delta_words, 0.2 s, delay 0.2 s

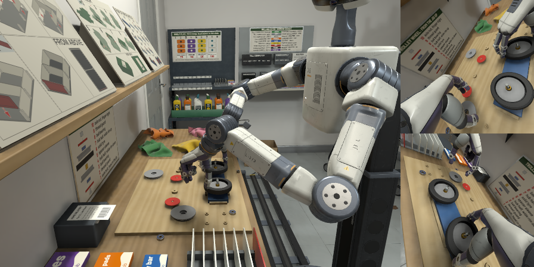R 50 459 1053, 0 100 1, -80 1 -60, 95, tips 15 -7 124, 24 104 125, 6 102 125, -10 42 56, -22 41 51. L -18 414 823, 0 100 0, 79 0 -62, 60, tips 15 -12 125, 24 -86 126, 6 -86 125, -10 -41 60, -22 -40 55. Base. Camera 522, -1 29 96, 100 2 0

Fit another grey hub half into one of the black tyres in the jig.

R right 0 close 15t500513502i499493502m500494501r500501500l501500500 L right 11 away 12 tipaway 0 open 7t500506500i500498500m500498500r500500504l500500504 B500500500
